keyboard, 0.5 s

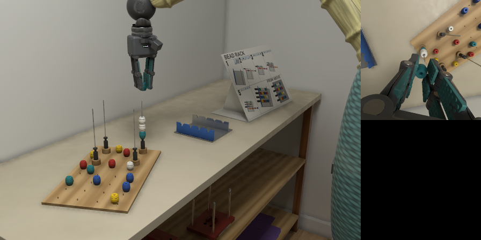R -114 296 1205, 0 100 -1, -90 0 -44, 18. Base. Camera 541, 0 33 94, 100 -1 0

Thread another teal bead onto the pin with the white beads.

> a5 f26 s6 x18
